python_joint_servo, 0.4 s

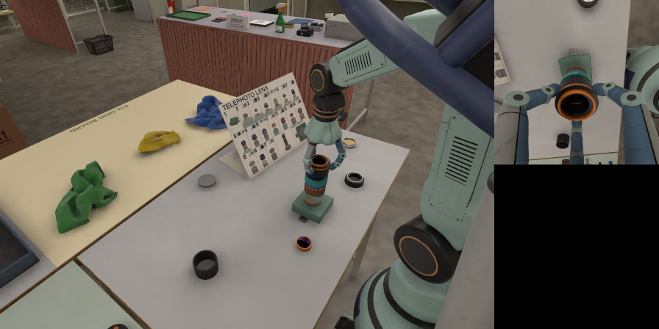R joints 26 -8 124 4 57 -169, 289 -135 179, 0 0 -100, -78 63 0, 54, tips 0 -36 146, 31 17 146, -30 18 146. Torso joints 270. Base. Camera 38 500 701, 49 -62 -62, -80 -60 -4
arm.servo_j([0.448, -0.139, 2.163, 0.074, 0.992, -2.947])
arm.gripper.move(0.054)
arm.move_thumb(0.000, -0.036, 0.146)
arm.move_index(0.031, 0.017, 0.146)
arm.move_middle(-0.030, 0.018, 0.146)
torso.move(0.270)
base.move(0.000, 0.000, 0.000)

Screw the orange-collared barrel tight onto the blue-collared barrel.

arm.servo_j([0.446, -0.128, 2.177, 0.075, 0.967, -2.948])
arm.gripper.move(0.040)
arm.move_thumb(0.000, -0.018, 0.140)
arm.move_index(0.006, 0.004, 0.136)
arm.move_middle(-0.006, 0.006, 0.137)
